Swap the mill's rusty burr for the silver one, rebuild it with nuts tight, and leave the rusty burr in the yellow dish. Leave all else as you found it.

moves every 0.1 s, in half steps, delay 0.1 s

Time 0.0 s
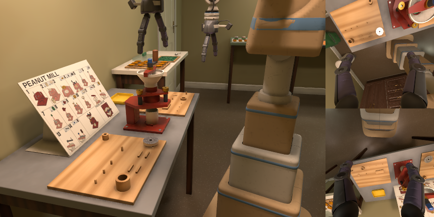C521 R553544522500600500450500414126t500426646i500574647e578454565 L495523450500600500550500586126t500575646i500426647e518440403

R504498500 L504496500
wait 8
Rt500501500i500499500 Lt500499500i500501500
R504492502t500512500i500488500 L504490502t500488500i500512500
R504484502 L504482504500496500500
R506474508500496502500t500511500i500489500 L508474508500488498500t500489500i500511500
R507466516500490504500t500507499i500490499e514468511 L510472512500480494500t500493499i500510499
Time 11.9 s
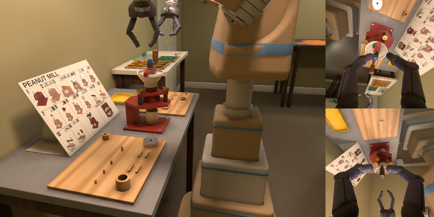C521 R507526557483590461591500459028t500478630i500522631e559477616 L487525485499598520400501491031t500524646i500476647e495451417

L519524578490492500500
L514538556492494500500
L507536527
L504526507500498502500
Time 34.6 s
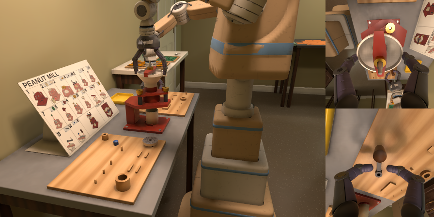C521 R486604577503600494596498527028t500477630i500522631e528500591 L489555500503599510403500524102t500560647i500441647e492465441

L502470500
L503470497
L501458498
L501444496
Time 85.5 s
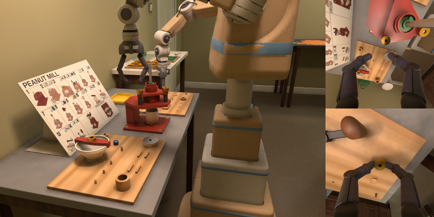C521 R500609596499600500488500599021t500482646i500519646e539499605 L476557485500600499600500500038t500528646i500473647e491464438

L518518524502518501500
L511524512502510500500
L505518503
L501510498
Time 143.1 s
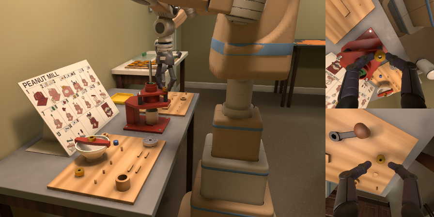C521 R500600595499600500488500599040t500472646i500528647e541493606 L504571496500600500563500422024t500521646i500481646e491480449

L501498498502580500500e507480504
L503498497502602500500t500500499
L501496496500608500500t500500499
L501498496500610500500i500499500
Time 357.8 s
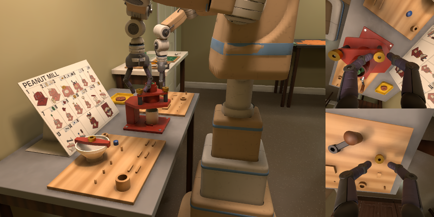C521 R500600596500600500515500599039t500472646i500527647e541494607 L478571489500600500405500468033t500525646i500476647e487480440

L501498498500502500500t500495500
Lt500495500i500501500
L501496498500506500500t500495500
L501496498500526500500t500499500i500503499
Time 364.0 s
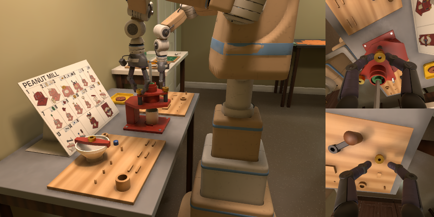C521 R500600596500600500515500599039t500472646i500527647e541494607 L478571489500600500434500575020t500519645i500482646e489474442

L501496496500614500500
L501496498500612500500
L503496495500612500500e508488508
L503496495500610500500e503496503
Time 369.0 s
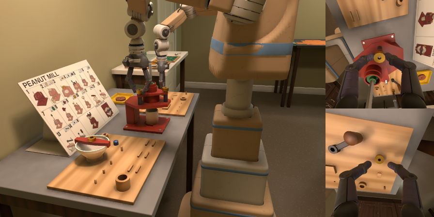C521 R500600596500600500515500599039t500472646i500527647e541494607 L478571489500600500420500560021t500519646i500481646e489474442

L503496497500614500500
L503496497502614500500
L503496495502612500500
L503496495500614500500e503496505
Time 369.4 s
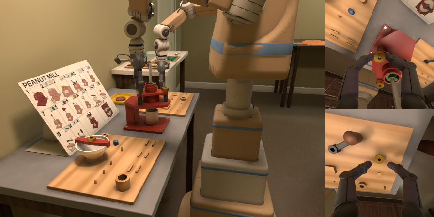C521 R500600596500600500515500599039t500472646i500527647e541494607 L478571489500600500491500600021t500519646i500481646e491469443

L503496495500612502500
L503498495500614500500e500502502
L503496495500612500500e498508500
L503496495500610500500
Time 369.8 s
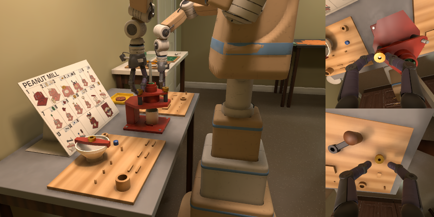C521 R500600596500600500515500599039t500472646i500527647e541494607 L478571489500600500568500574021t500519646i500482646e491470443

L502498493500612500500
L502498493500612502500
L502496493500606502500
L501496494498566500500
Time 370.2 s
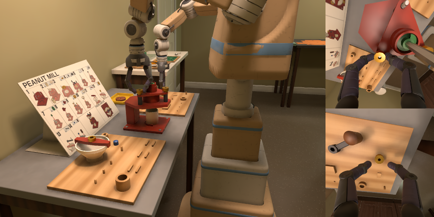C521 R500600596500600500515500599039t500472646i500527647e541494607 L478571489500600501600500502021t500519646i500481646e494466446

L501496496498524500500
L501498496500504500500
hold
hold
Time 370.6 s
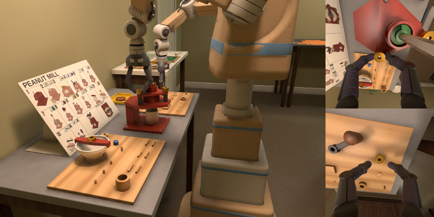C521 R500600596500600500515500599039t500472646i500527647e541494607 L478571489501600500599500490020t500518646i500481646e495465446

L501496496500496502500t500489496i500514495
L501496496500490502500t500496499i500505499
L501498496500472500500t500501500i500499500
L501498496500450500500t500503500i500497500
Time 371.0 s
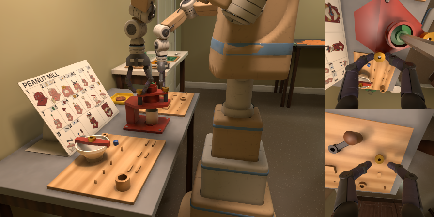C521 R500600596500600500515500599039t500472646i500527647e541494607 L478571489500600500600500499023t500519646i500480647e494466446

L501498496500422500500t500505500i500496500
L501498496500398500500
L501498498500390500500i500499500
L502496500500386500500t500501500i500499500
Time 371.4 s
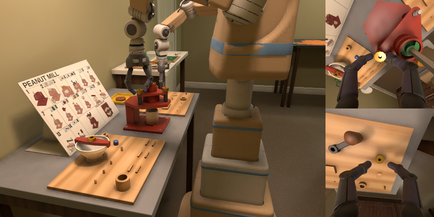C521 R500600596500600500515500599039t500472646i500527647e541494607 L478571488500600500578500562030t500523646i500477647e491470443

L502498501500388500500t500502500
L502500501498388500500t500503500
L502498500498388500500
L501496498500386500500t500501500
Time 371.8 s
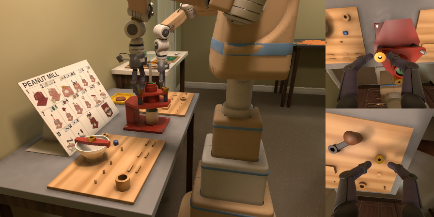C521 R500600596500600500515500599039t500472646i500527647e541494607 L478571489500600500507500600033t500526646i500476647e489475441

L503498495500386500500t500499500
L503498495500386500500t500499500
L501498498500388500500i500499500
L501498498500388500500e498510500
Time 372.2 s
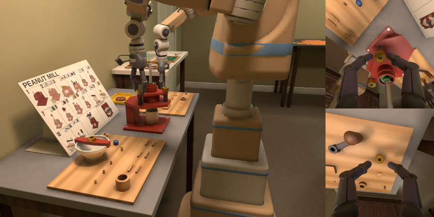C521 R500600596500600500515500599039t500472646i500527647e541494607 L478571489500600500430500572032t500525646i500476647e487480439

L503498497500388500500
L503496497498388500500e501500504
L501498498500388500500e504496509
L501498498500396500500
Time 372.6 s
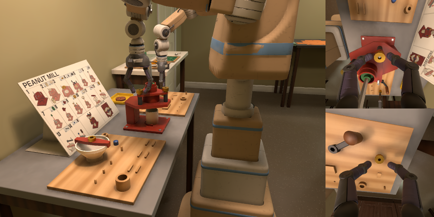C521 R500600596500600500515500599039t500472646i500527647e541494607 L478571489500600500400500496033t500525646i500475647e487480440

L503498497500436500500
L501498496500476500500e500500502
hold
hold
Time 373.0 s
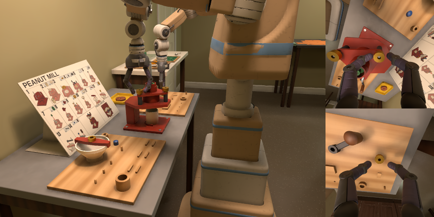C521 R500600596500600500515500599039t500472646i500527647e541494607 L478571489500600500405500468033t500525646i500475647e487481439

Lt500495500i500505500
L503496497500502500500
Lt500495500i500505500
L503498497500506500500t500495500i500501500
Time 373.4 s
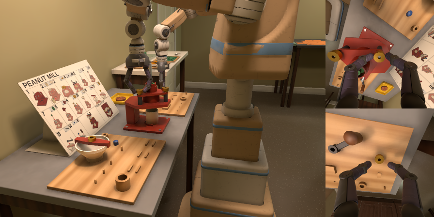C521 R500600596500600500515500599039t500472646i500527647e541494607 L478571489500600500405500469026t500521646i500479647e487481439

L501498498500526500500t500497499i500505499
L501498498500550500500t500492497i500513496
L503498497500578500500t500487495i500521492
L503498497500600500500t500486494i500522491
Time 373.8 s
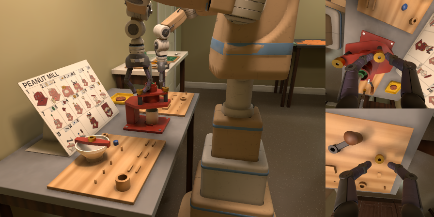C521 R500600596500600500515500599039t500472646i500527647e541494607 L478571488500600500400500504022t500519646i500480647e487479440

L502498500502608500500t500485494i500521491
L504496499502610500500
L504496499500612500500e511476512
L504498499500614500500i500520492
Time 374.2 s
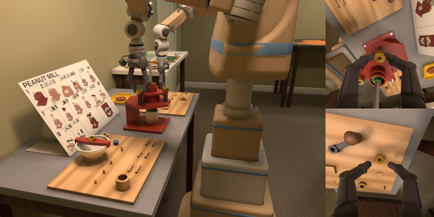C521 R500600596500600500515500599039t500472646i500527647e541494607 L477571489500600500435500576021t500519646i500481646e489474442

L506496499502612500500
L505496497502614500500
L505498497500614500500
L505498495500612500500e503498505
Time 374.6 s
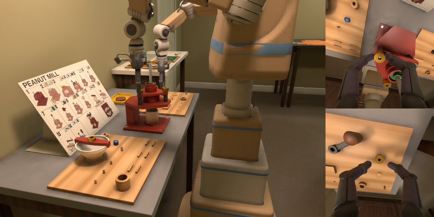C521 R500600596500600500515500599039t500472646i500527647e541494607 L477571489500600500511500599021t500519646i500481646e492470444

L505496495500614500500e498506500
L505496495500614500500e498506500
L504498493500614500500e500502502
L506498492500612500500
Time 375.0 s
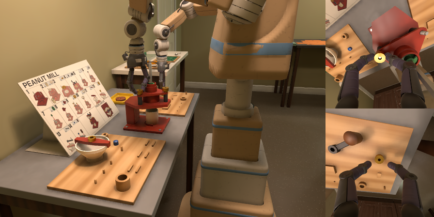C521 R500600596500600500515500599039t500472646i500527647e541494607 L477571489500600501581499558021t500519646i500482646e491470443

L506498492498614500500
L504498493498608500500
L502498491500564500500
L502498491500524500500
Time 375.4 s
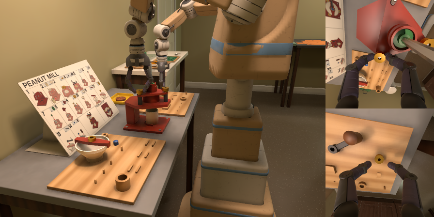C521 R500600596500600500515500599039t500472646i500527647e541494607 L478571489500600500600500492021t500519646i500481646e494466446

hold
hold
Lt500489496i500515495
L500498492500492500500t500496499i500505499
L500498492500472500500t500501500i500499500
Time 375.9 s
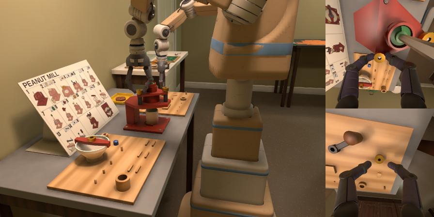C521 R500600596500600500515500599039t500472646i500527647e541494607 L478571489500600500600500491022t500519646i500481646e494466445

L500498492498448500500t500503500i500497500
L501498494498420500500t500504500i500496500
L501498496500398500500
L501498498500390500500i500498500
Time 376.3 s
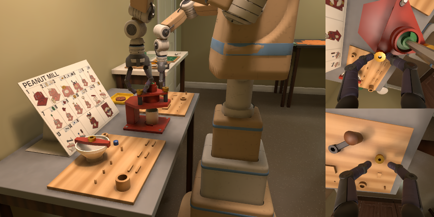C521 R500600596500600500515500599039t500472646i500527647e541494607 L478571489500600500593500536029t500523646i500478647e492469443

L503498497500390500500t500501500i500499500
L502498501500388500500t500502500
L501500504498386500500
L502500501498386500500t500501500
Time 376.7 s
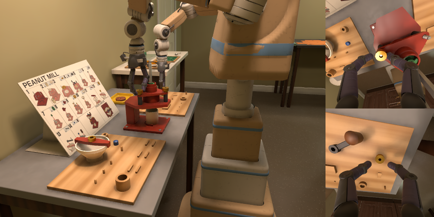C521 R500600596500600500515500599039t500472646i500527647e541494607 L478571488501600500537499593032t500524646i500476647e489475441

L503498497500388500500
L503496495500386500500
L501496496498388500500
L501498498498386500500e499512504
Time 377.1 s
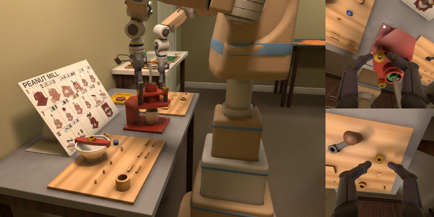C521 R500600596500600500515500599039t500472646i500527647e541494607 L478571489501600500456500590032t500525646i500476647e487480440

L503498497500388500500e501504504
L503498497500386500500e500500502
L501498498500388500500e501500504
L501498498500390500500
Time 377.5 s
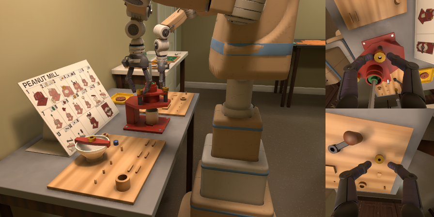C521 R500600596500600500515500599039t500472646i500527647e541494607 L478571489500600500404500527032t500525646i500476647e487480440

L501498498500396500500e501504504
L501498496500434500500
hold
L503496497500496500500
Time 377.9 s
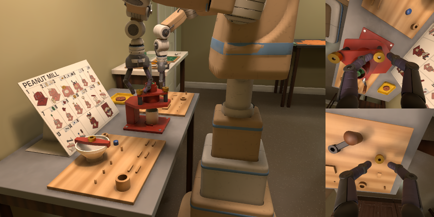C521 R500600596500600500515500599039t500472646i500527647e541494607 L478572489500600500405500468032t500525646i500476647e487481439

hold
hold
Lt500495500i500505500
L501498498500502500500
Lt500495500i500505500
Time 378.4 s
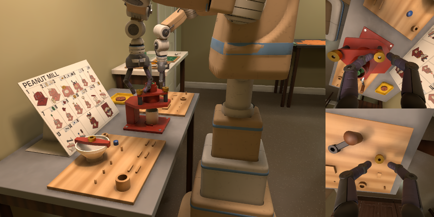C521 R500600596500600500515500599039t500472646i500527647e541494607 L478571489500600500405500469026t500522646i500479647e487481440

L501498498500506500500t500495500i500501500
L501498498500526500500t500499499i500502499
L501498498500550500500t500488495i500518493
L503498497500578500500t500478490i500534484
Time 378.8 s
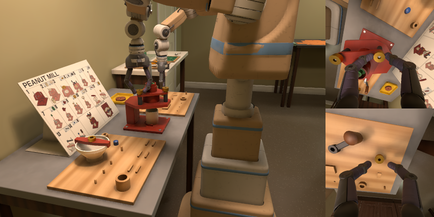C521 R500600596500600500515500599039t500472646i500527647e541494607 L478571489500600500401500488023t500519646i500479647e487480440

L503496497502598501500t500471485i500542475
L503496497502608501500i500541476
L501496498500612500500
L501496498500614500500
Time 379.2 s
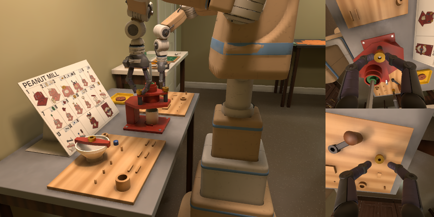C521 R500600596500600500515500599039t500472646i500527647e541494607 L478572489500600500420500560020t500518645i500482646e489475441

L503496495500614500500e514472513
L503494495500612502500
L503494495500612500500
L503496495500610500500e506492507
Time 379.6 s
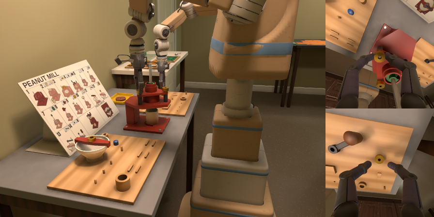C521 R500600596500600500515500599039t500472646i500527647e541494607 L478572489500600500491500600020t500518645i500482646e491470444

L503496495500612500500e500502500
L503494495502612500500e498506499
L501494496500610500500
L501496496500612500500e501502504
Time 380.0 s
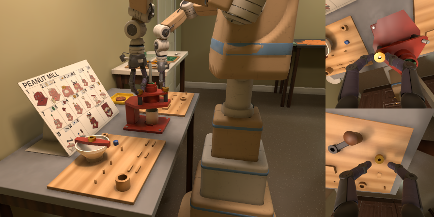C521 R500600596500600500515500599039t500472646i500527647e541494607 L478571489500600500568500573020t500518645i500482646e492469444

L503496495500612500500
L503496495500614502500
L503496495500606502500
L503494495500568502500
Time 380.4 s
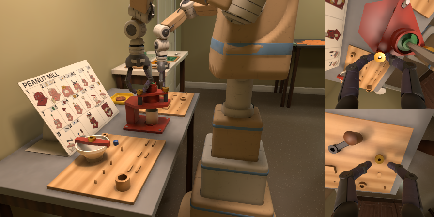C521 R500600596500600500515500599039t500472646i500527647e541494607 L478572490500600501600500502020t500518645i500482646e493467445

hold
hold
hold
L501496487498498500500t500485494i500522491
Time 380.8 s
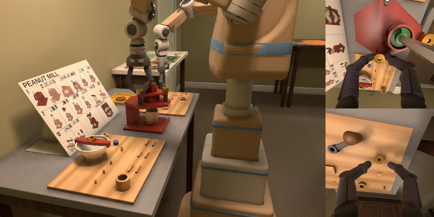C521 R500600596500600500515500599039t500472646i500527647e541494607 L478572490500600501600500490018t500518645i500483646e494466446

L501496489498492500500t500499500i500501500
L501496489498474499500t500502500i500498500
L501498489500450498500t500504500i500497500
L502498493500420500500t500504499i500497499
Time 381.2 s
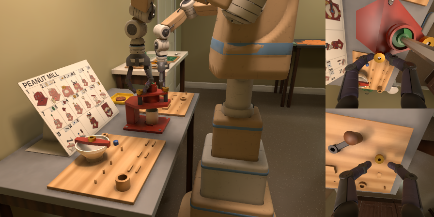C521 R500600596500600500515500599039t500472646i500527647e541494606 L478571489500600500600500509026t500521646i500479647e493467445

L503498497500400500500
L502498500500398500500t500501500
L501498498500404500500t500501500i500498500
L502498501500408500500t500503501
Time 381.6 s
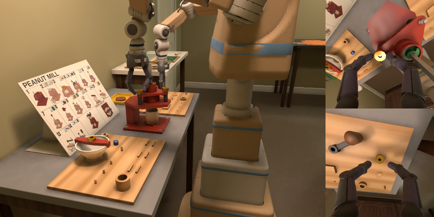C521 R500600596500600500515500599039t500472646i500527647e541494606 L478571488500600500569500573028t500521645i500477646e490471442

L501500506500414500500
L501500504498444500500t500503501
hold
Lt500501500
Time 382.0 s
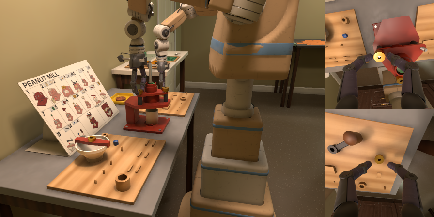C521 R500600596500600500515500599039t500472646i500527647e541494607 L478571489500600500534500594032t500525646i500476646e489474442

L503498495i500500501
hold
hold
Lt500496500i500505500
L500496498
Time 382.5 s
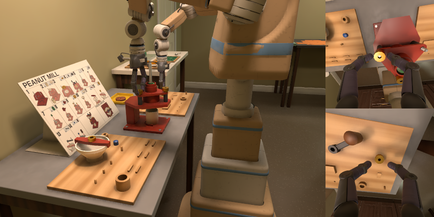C521 R500600596500600500515500599039t500472646i500527647e541494607 L478571489500600500534500594033t500525646i500476647e489474442

L500496498500502500500t500496500i500505500
L501498498500506500500t500496500i500505500
L501498498500526500500t500496500i500501500
L501498498500548500500t500499501
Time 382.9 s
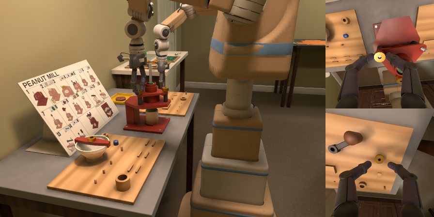C521 R500600596500600500515500599039t500472646i500527647e541494607 L478571489500600500538500593023t500520646i500480647e490474442

L503498497502564500500t500490496i500517493
L503498497502568500500t500480491i500533484
L505498497500546500500t500472485i500543474
Li500540476
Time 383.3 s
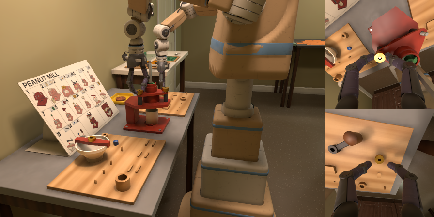C521 R500600596500600500515500599039t500472646i500527647e541494607 L477571490500600501574499567019t500519646i500483646e491471443

hold
Li500538477
L508498492500506500500
L508498492498528500500
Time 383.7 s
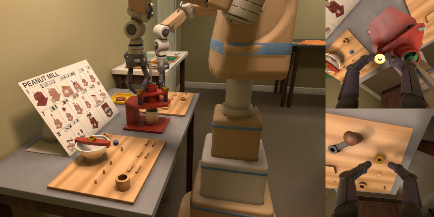C521 R500600596500600500515500599039t500472646i500527647e541494607 L477571490500600501577499564018t500518645i500483646e491471443

L508498492498548500500
L510498489498540500500
hold
hold
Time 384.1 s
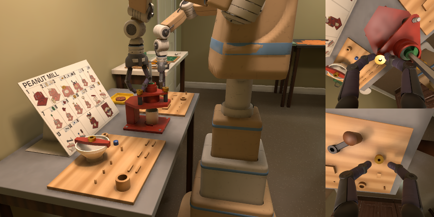C521 R500600596500600500515500599039t500472646i500527647e541494607 L477571491500600501589500545017t500518645i500484646e491470444

hold
R503504495 Lt500486494i500521491
R503514495 Lt500501500i500501500
R505524497 Lt500502500i500498500
R503530497 L509498487t500503500i500496500
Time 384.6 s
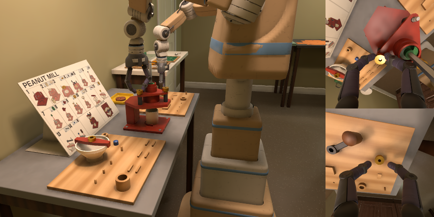C521 R500602596500600500515500599039t500472646i500527647e541496606 L477571490500600501590500544021t500520646i500482646e491470443

R501530498 L503490495t500505500i500495500
R500520500 L500482500t500507500i500494500
R500510500 L500468500t500504500
L501460498i500497500
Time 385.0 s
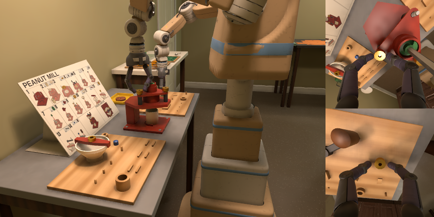C521 R500608596500600500515500599039t500472646i500527647e539500604 L478569489500600500590500544033t500526646i500476646e492467443

L503464497i500499500
L503474497
hold
hold
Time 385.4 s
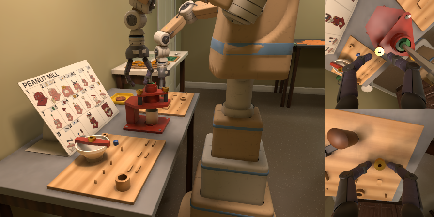C521 R500609596500600500515500599039t500472646i500527647e539500605 L478563489500600500590500544035t500526646i500474646e493464442

hold
hold
Rt500506500i500495500 L500496492t500513500i500487500
L497492486t500525500i500476500
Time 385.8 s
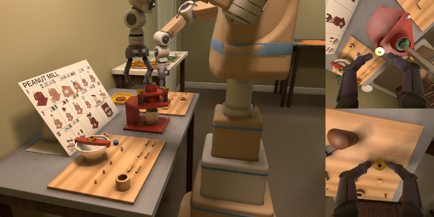C521 R500609596500600500515500599035t500474646i500525647e539500605 L478562488500600500590500544046t500532646i500470647e493464442

Rt500506500i500495500 L490490478500498500500t500535500i500465500
Rt500506500i500495500 L484490469500496500500t500535500i500463500
Rt500506500i500495500 L477496458500492498500
Rt500506500i500495500 L471502449500486498500
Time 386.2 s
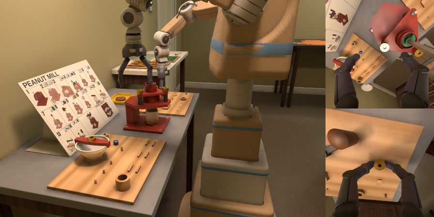C521 R500609596500600500515500599024t500480647i500521647e539500605 L474561483500600500588500547120t500569646i500433647e492463437

Rt500503499i500496499 L471510448498480499500t500504500
Rt500507497i500488496 L471514448498478499500t500501500
Rt500512494i500481492 L471516448498478499500e482526469
Rt500513494i500480491 L471518448498476499500e482528469
